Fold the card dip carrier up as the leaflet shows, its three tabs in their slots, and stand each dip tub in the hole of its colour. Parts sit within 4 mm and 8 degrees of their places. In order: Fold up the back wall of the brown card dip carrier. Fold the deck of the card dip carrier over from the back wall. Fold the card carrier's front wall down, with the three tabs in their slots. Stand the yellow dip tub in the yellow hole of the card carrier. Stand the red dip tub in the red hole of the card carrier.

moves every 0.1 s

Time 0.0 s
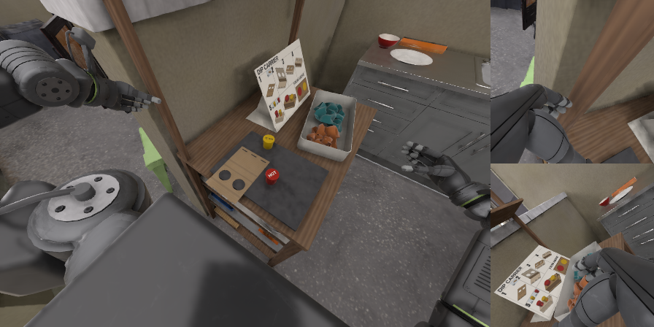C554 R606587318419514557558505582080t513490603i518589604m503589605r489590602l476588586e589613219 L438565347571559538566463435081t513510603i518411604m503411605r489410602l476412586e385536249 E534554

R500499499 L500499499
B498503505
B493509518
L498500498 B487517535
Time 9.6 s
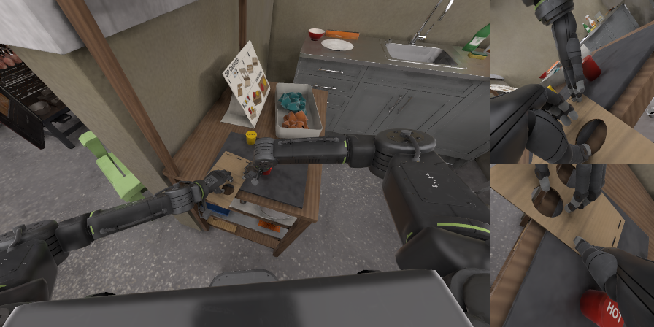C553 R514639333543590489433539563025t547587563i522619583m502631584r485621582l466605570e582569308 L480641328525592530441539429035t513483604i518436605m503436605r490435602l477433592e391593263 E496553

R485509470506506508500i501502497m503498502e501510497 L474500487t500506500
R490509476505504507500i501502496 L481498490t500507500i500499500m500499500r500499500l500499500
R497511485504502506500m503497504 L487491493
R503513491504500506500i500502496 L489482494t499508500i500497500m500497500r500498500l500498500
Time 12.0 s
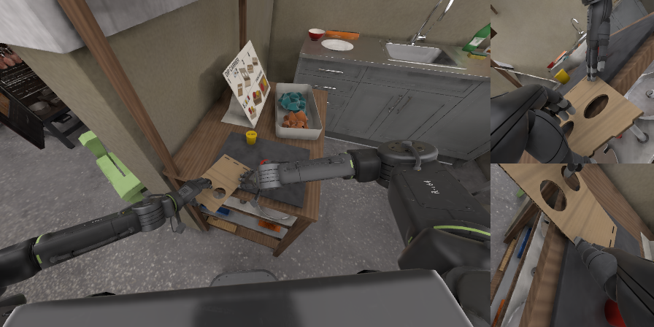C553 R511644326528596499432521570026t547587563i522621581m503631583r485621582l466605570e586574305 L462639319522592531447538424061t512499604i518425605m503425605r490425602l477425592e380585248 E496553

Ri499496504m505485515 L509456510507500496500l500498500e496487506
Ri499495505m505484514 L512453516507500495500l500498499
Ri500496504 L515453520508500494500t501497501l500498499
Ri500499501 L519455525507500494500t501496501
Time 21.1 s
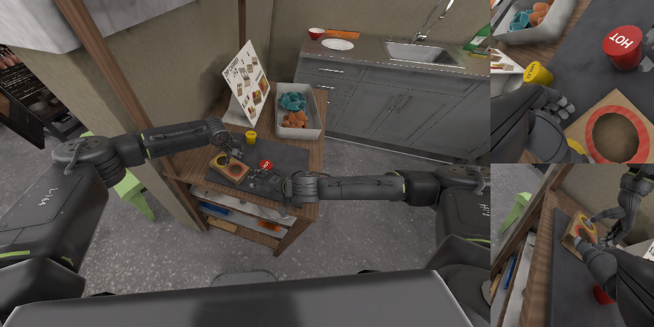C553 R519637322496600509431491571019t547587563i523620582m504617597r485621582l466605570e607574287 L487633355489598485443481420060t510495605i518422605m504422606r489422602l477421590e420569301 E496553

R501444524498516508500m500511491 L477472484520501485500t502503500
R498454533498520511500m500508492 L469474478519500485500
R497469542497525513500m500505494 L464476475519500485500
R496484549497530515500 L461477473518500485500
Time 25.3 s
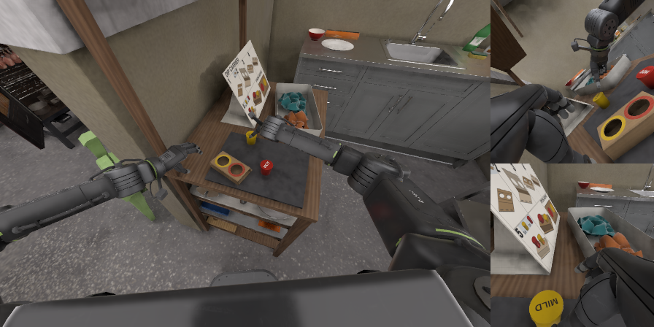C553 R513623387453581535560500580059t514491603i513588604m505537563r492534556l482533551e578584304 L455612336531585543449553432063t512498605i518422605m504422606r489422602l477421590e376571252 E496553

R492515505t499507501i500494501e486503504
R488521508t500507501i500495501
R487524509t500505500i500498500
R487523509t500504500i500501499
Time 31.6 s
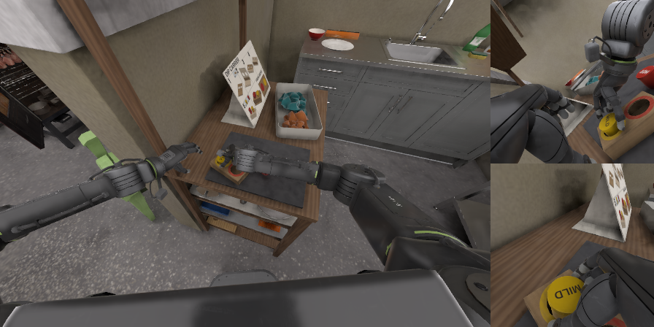C553 R477633356441581509516500599039t513504605i513575605m505537562r492533555l482533550e570592302 L455612336531585543449553432063t512498605i518422605m504422606r489422602l477421590e376571252 E496553

R508486498e507491503
R517474496500502500500t500499500i500501500e517486503
R533471493500504499500e530485498
R548478488500507499500t500498500i500502500e540488491
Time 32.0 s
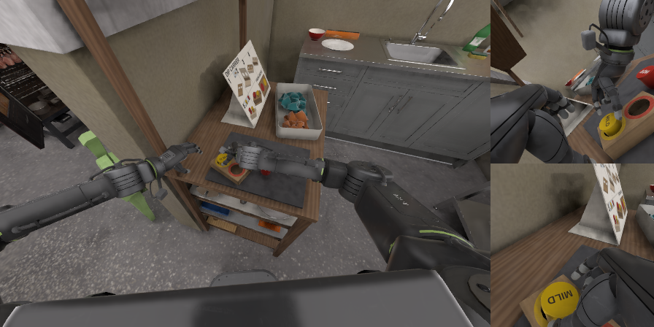C553 R482628355442581510517500598040t513503605i513576605m505537562r492533555l482533550e575589302 L456612336531585543449553432063t512498605i518422605m504422606r489422602l477421590e376571252 E496553

R559485486500510499500e548491483 L501499499
R566490484500511499500t500497500i500503500e551491478
R568493483499512499500i500502500e551490474
R569495483499512498500t500497500i500503500e550488471
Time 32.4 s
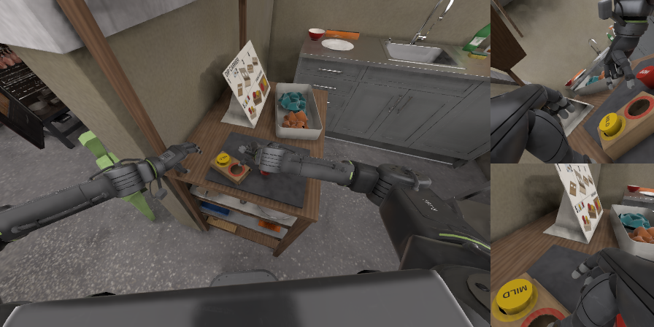C553 R500624351444581516528500596044t513500605i513578605m505537562r492533555l482533550e590586296 L455612336531585542449553432063t512498605i518422605m504422606r489422602l477421590e376571252 E496553

R568495483499512498500e548486469
R566495484499511498500t500498500i500502500e545484468
R558496486499510499500t500499500e538484471
R547496488500508499500
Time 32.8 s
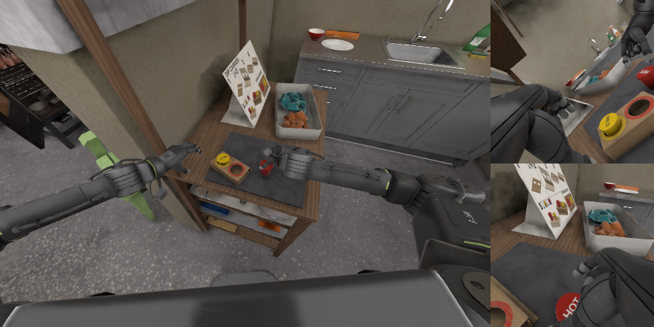C553 R521623347448582522539500592048t513498605i512581605m505537562r492533555l482533550e604582287 L455612336531585543449553432063t512498605i518422605m504422606r489422602l477421590e376571252 E496553

R530498492
R516499495500503499500
hold
hold
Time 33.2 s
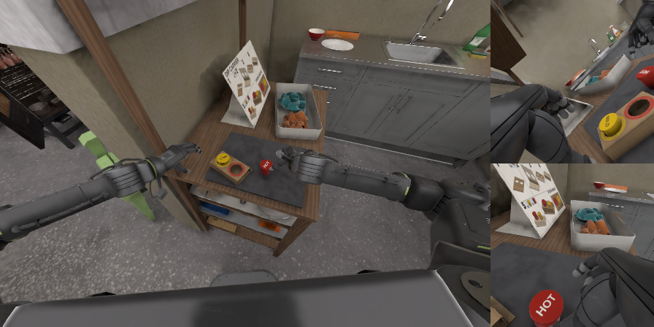C553 R528622345449583525544500590048t513498605i512581605m505537562r492533555l482533550e609580283 L455612336531585542449553432063t512498605i518422605m504422606r489422602l477421590e376571252 E496553

hold
hold
R496507501t500501500i500499500
R491516504t500503500i500497500
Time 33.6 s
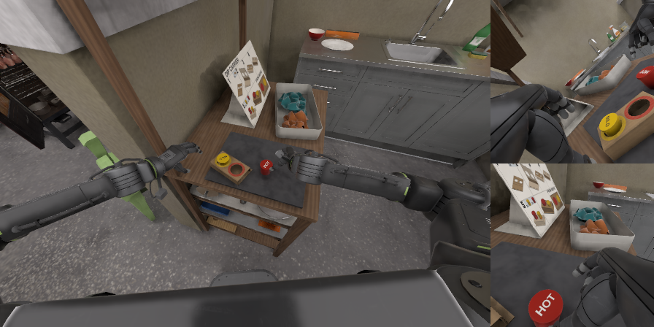C553 R528623346450583525544500590047t513498605i512580605m505537562r492533555l482533550e609580283 L455612336531585543449553432063t512498605i518422605m504422606r489422602l477421590e376571252 E496553

R486523506t500504501i500496501
R484526506t500502500i500498500
R485524505t500501500i500498500
R488520505t500505500i500494500m500500499r500500499l500500499
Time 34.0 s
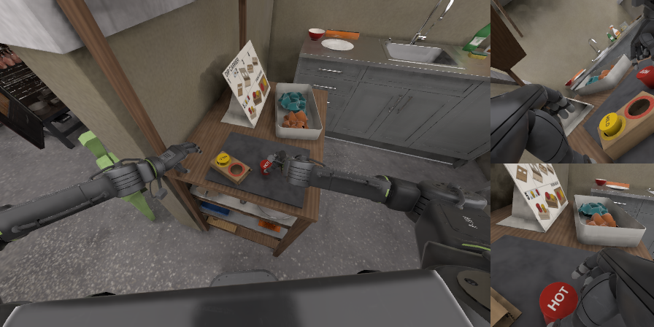C553 R523631348450583524544500590042t513501605i513577606m505537562r492533555l482533550e604585285 L455612336531585542449553432063t512498605i518422605m504422606r489422602l477421590e376571252 E496553

R492513503t500500499i500499500m500500501r500500501l500500501
Rt500502500i500498500r500501500l500501500
Rt500499500i500502500m500500501r500500501l500500501
Rt500502500i500499500
Rt500508500i500494500
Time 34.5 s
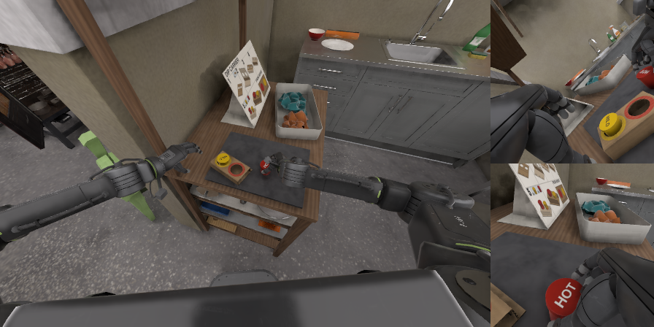C553 R521633349450583525544500590040t513503605i512575606m505537563r492534556l482533550e602587286 L455612336531585543449553432063t512498605i518422605m504422606r489422602l477421590e376571252 E496553

Rt500501500i500499500
Rt500506500i500494500m500500498r500500498l500500499
Rt500502500i500498500m500500499r500500499
Rm499500500
Rt500499500m500500501
Rt500504500i500495500m500500499
Rt500509499i501490499m500500497r500500498l501501498
Rt500512499i501488499
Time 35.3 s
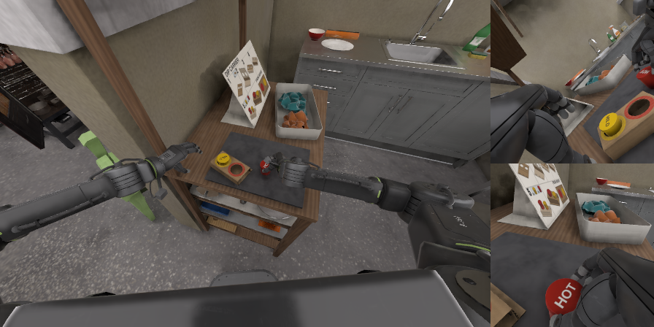C553 R521633349450583525544500590030t513509605i513568606m505537560r492533554l482533549e602587286 L455612336531585543449553432063t512498605i518422605m504422606r489422602l477421590e376571252 E496553

Rm500500497r500500497
Rt501513498i501487498m500500497l500500498
Rr500500498
Rm500500497r500500498l500500498
hold
Rt501513499m500500498r500500498l500501498
Rm500500498r500500498
R500497499
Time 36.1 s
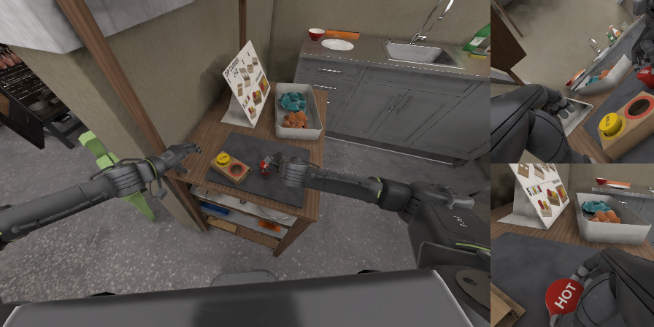C553 R521633349450583525544500590030t513510604i513567605m505537554r492533549l482534544e602587286 L455612336531585543449553432063t512498605i518422605m504422606r489422602l477421590e376571252 E496553

R500486499
R498473499500499500500m500501499r500501499l500501499e503487506
R490465498500497500500e500485511
R480465497500494500500
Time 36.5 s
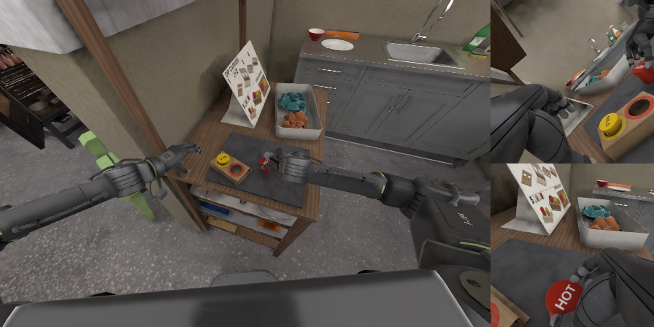C553 R520626349449583524542500591030t513510604i513567605m505538553r492534548l482535543e602585287 L455612336531585543449553432063t512498605i518422605m504422606r489422602l477421590e376571252 E496553

R464474496500491500500
R452484495500488500500r500501499l500500499
R443492495500487500500e465507525
R442497494500487501500e463507524
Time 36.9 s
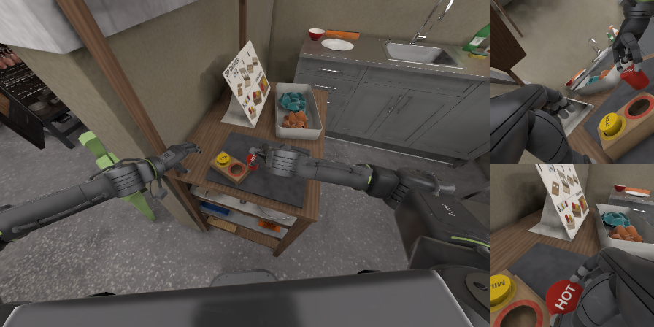C553 R505621347447583517531500595030t513510604i513567605m505538553r492535547l481535543e595585293 L455612336531585543449553432063t512498605i518422605m504422606r489422602l477421590e376571252 E496553

R448502495500488501500
R459505495500490501500
R474505496
hold
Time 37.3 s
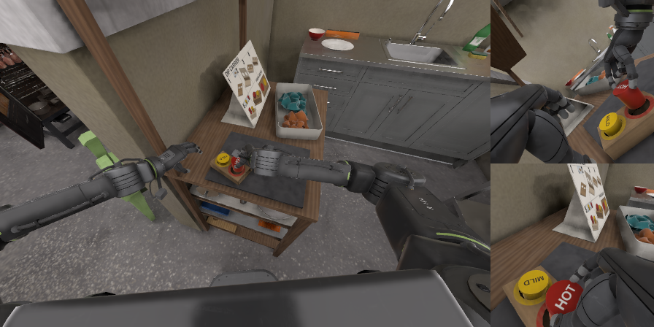C553 R493622346445583512522500598030t513510604i513567605m505538553r492535547l481535542e586587298 L455612336531585542449553432063t512498605i518422605m504422606r489422602l477421590e376571252 E496553

hold
hold
hold
R500506500
R500514502
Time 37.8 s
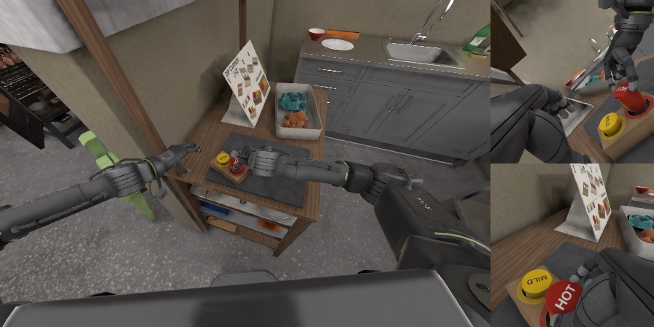C553 R492623346445583512521500598030t513510604i513567605m505538553r492535547l481535542e585588299 L455612336531585543449553432063t512498605i518422605m504422606r489422602l477421590e376571252 E496553

R500520502
R500523501
R501522500
R501520498t501510499i501491499r500501500
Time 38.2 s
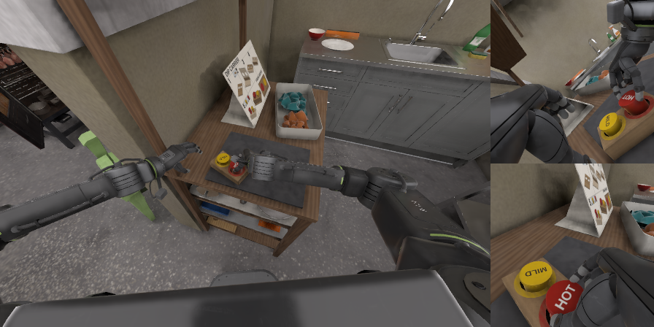C553 R492630346445583511521501598030t513510604i513567605m505538553r492535547l481535542e584591297 L455612336531585542449553432063t512498605i518422605m504422606r489422602l477421590e376571252 E496553

R501513499t500503500i500497500
Rt500499500i500501500r500499500
Rt500499500i500501500r500499500
Rt499498500i500502500
